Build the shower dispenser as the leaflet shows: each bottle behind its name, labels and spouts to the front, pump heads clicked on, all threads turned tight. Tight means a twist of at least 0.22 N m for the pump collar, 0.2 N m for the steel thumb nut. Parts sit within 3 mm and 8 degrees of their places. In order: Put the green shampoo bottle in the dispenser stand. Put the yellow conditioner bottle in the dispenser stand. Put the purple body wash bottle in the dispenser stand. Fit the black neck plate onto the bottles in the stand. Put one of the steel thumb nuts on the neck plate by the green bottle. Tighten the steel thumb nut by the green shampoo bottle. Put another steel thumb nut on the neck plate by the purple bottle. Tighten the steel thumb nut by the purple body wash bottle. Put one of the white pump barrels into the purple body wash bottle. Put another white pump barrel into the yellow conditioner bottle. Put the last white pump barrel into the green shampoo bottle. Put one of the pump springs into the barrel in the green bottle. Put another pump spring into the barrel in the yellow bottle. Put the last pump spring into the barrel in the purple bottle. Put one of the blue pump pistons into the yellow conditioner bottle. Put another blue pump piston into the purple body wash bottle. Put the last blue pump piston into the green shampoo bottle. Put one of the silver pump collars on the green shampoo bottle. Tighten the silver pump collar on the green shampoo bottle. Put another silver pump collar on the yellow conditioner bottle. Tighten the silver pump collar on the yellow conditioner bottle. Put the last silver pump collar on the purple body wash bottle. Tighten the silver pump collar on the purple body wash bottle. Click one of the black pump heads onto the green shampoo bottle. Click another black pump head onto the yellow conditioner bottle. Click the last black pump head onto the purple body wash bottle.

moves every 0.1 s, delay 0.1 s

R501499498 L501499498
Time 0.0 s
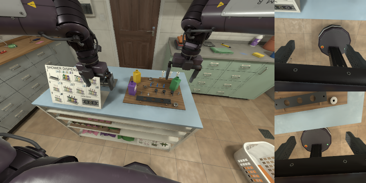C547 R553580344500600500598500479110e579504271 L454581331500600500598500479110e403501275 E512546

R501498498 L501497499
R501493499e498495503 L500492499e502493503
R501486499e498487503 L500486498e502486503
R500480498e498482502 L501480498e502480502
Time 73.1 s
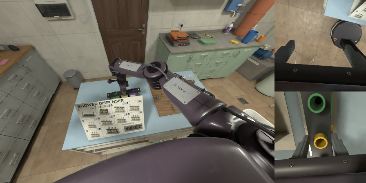C552 R471660369500600500477500597047e520565318 L364579259500600500595500530110e399500191 E483552

hold
R502499498
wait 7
R502500498500501500511
R503501498
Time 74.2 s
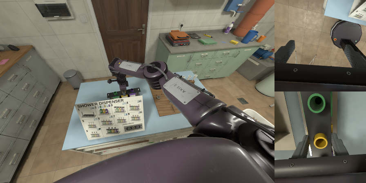C552 R471660369501600500477500597047e520565318 L364579259500600500595500530110e399500191 E483552

R503501498500501501500
hold
hold
hold
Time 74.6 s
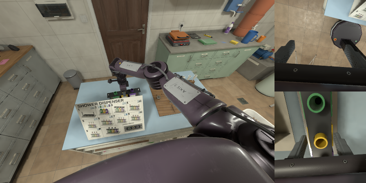C552 R471660369500600500478500598058e521565318 L364579259500600500595500530110e399500191 E483552

R502498498
R503496498500500500496
R506487498
R513477499500501500484
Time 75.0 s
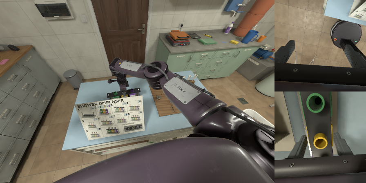C552 R471660369500600500478500598058e521565318 L364579259500600500595500530110e399500191 E483552

R530476502500502500500
R547480505500503500500e548482515
R556488506500504500500e549483512
R558496505500504500500e547490507
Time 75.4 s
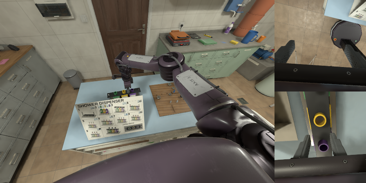C552 R483651370500600500481500598042e538557325 L364579259500600500595500530110e400500191 E483552

R557502505499504500500e542497502
R556505506499505500500
R555511506500505500500
R555517506500504500500
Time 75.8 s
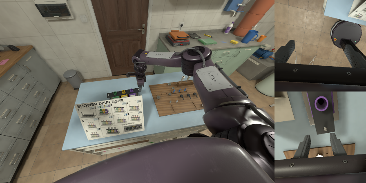C552 R507651373500600500488500599042e558554326 L364579259500600500595500530110e399500191 E483552

R554520505500504500500
R554521506500504500500
R553522506500503500500
R553521506500504500500
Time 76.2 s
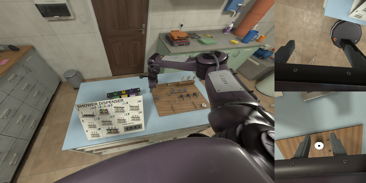C552 R531660376500600500494500600042e573558323 L364579259500600500595500530110e398500191 E483552

R552521506500504500500
R552521506501504500500
R552521506501504500500
R552521505500504500500
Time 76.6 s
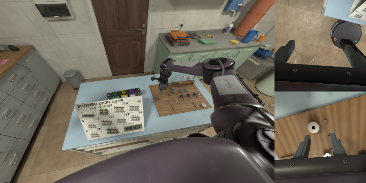C552 R557671380500600500501500600042e582564319 L364579259500600500595500530110e398500191 E483552

R548519505500504500500
R542516505501503500500
R532512503501502500500
R521508501
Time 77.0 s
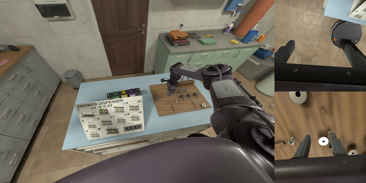C552 R577679383500600500506500600042e581570318 L364579259500600500595500530110e398500191 E483552

R509503500500501499500
hold
hold
hold
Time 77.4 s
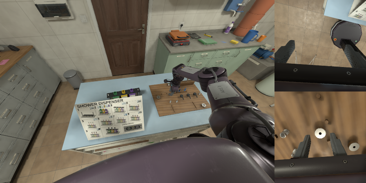C552 R581681383500600500507500600042e580571319 L364579259500600500595500530110e398500191 E483552

hold
R501499499
R500503499
R498511499
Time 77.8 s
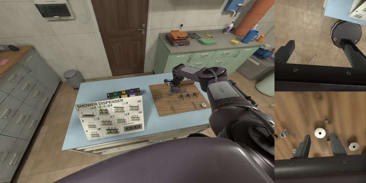C552 R581681383500600500507500600042e580571319 L364579259500600500595500530110e398500191 E483552

R498515499
R499514499
R500509499501500500460
R500503498500501500460
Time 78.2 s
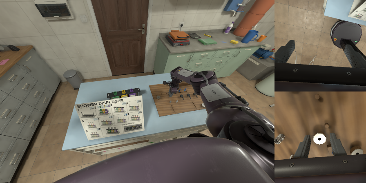C552 R580688384501600500507500600042e574578319 L364579259500600500595500530110e398500191 E483552

R500500498500501500460
hold
hold
R500498498500500500466
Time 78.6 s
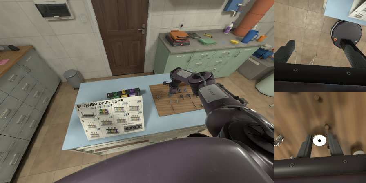C552 R580688384501600500508500600025e573578319 L364579259500600500595500530110e398500191 E483552

hold
hold
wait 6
R499499497
R498498497
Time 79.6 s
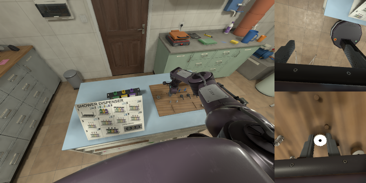C552 R580688384501600500508500600025e573578319 L364579259500600500595500530110e398500191 E483552

hold
hold
hold
R500497498
R500494498
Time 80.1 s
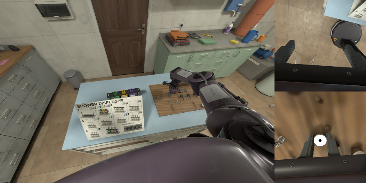C552 R580688384501600500508500600025e573578319 L364579259500600500595500530110e398500191 E483552

R501490498
R501488498
R500486498500500501500
R500486498
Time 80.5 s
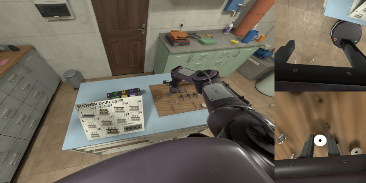C552 R580684384501600500508500600025e577575319 L364579259500600500595500530110e398500191 E483552

R500491497
hold
hold
R500499499
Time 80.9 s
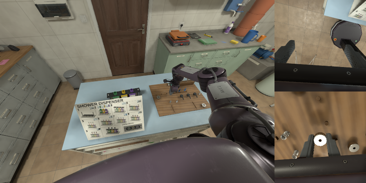C552 R580681383500600500508500600025e580572319 L364579259500600500595500530110e398500191 E483552

hold
hold
B500500501
R500499498501500500500 B499499508
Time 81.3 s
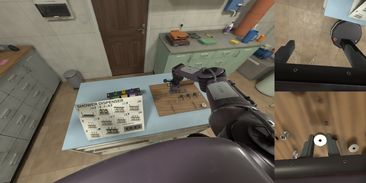C552 R580681384500600500508500600025e579572319 L364579259500600500595500530110e398500191 E483552

B498496523
B498494539
B497492552
B496491560
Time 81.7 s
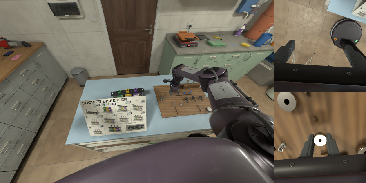C552 R579681383500600500508500600025e582572317 L364579259500600500595500530110e397500193 E483552

B495490566
B496490568
B496490565
B496491558
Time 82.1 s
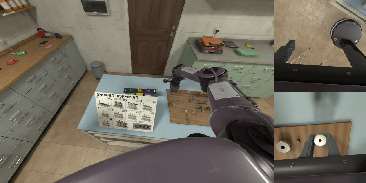C552 R579681384500600500508500600025e580572319 L364579259500600500595500530110e398500191 E483552

B497492547
B498495533
B499497518
hold
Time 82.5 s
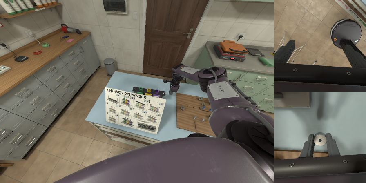C552 R579681384500600500508500600025e580572318 L364579259500600500595500530110e398500192 E483552

hold
hold
hold
hold
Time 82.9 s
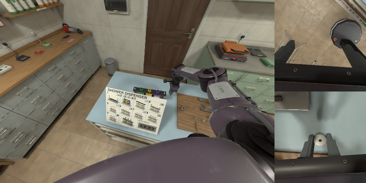C552 R579681383500600500508500600025e580572318 L364579259500600500595500530110e398500191 E483552

R493491498500491500500
R485482498500480500500
R477476497500469500500
R471474497500462500500
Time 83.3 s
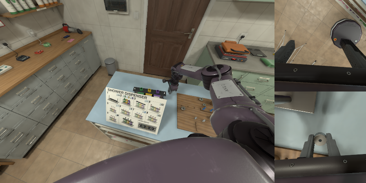C552 R573675383500600500480499598025e582566319 L364579259500600500595500530110e398500191 E483552

R469473497500459500500
R468473497500458500500
R468474497500458500500
R469474497500459500500
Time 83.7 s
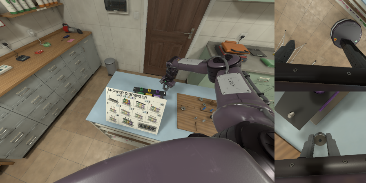C552 R561664383500600501431499572025e582559320 L364579259500600500595500530110e398500191 E483552

R469474497500459500500
R469476498500458500500e487491505
R469480498500458500500
R469485498500459500500
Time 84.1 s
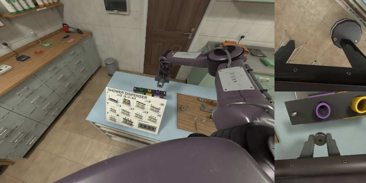C552 R547654382500600500401500516025e579551322 L364579259500600500595500530110e398500191 E483552

R469487498500459500500e480494506
R470490497500459500500e480496506
R469493497500458500500e476496506
R470497498500458500500e476500506
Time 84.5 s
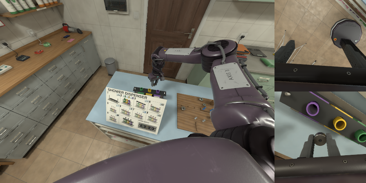C552 R533649381500600500411500454025e572549324 L364580259500600500595500530110e399501191 E483552

R470500497500458500500e476503505
R469498498500459500500e474502505
R470499498500459500500e473503504
R470500498500458500500e472502503
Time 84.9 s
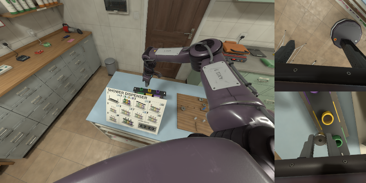C552 R517649381500600500464500407025e559548326 L364580259500600500595500530110e398500191 E483552

R470499498500458500500e471504502
R470498498501459500500
R472501497500461500500
R475503498500465500500
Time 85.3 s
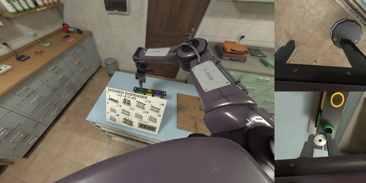C552 R504649380500600500526500404025e547548326 L364579259500600500595500530110e399500191 E483552

R482504498500474501500
R490505498500483501500
R496503499500491500500
hold
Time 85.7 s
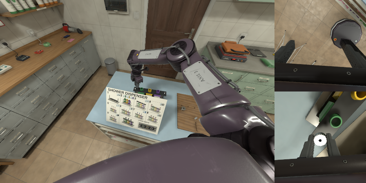C552 R498651380500600500552500415025e542548325 L364579259500600500595500530110e399500191 E483552

L502499499
hold
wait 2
R502499499
R503500499
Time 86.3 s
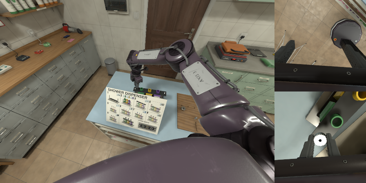C552 R498651380500600500553500415025e540549325 L364579259500600500595500530110e399500191 E483552

R503500499
hold
hold
R500499498
R498499497
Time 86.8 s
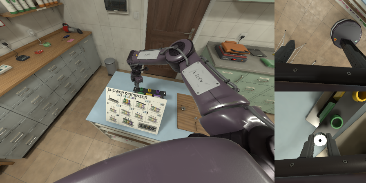C552 R498651380500600500553500415025e540549325 L364579259500600500595500530110e399500191 E483552

R497500496
R497501495
R497500495
R497500496
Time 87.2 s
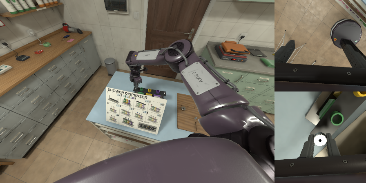C552 R496652379500600500553500415025e540549325 L364579259500600500595500530110e399500191 E483552

R497500496
R498501497
R500503498
R502504498
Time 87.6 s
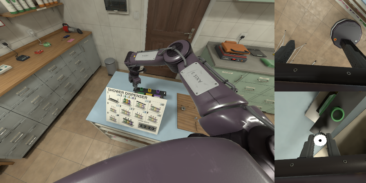C552 R494653378500600500553500415025e538550325 L364579259500600500595500530110e399500191 E483552

R502503499
R502501499
R502501499
hold
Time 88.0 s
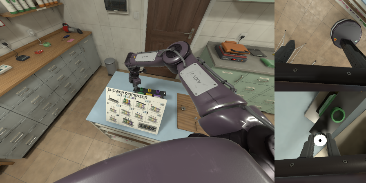C552 R494654378500600500553500415025e538550325 L364579259500600500595500530110e399500191 E483552

R501501498
R501501498
R501501499
R502502499
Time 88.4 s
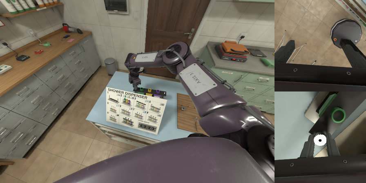C552 R494655378500600500553500415024e538551325 L364579259500600500595500530110e399500191 E483552

R502504499
R502504499
R502503498
hold
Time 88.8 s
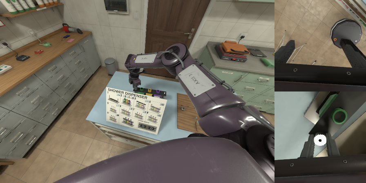C552 R494657378500600500553500415024e538552325 L364579259500600500595500530110e399500191 E483552

R501500498
hold
hold
R501500498500501500515
hold
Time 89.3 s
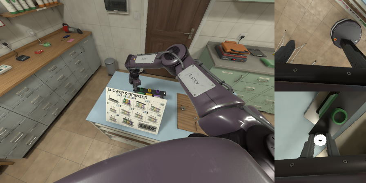C552 R494657378500600500553500415024e537552325 L364579259500600500595500530110e399500191 E483552

hold
hold
R502499499
hold
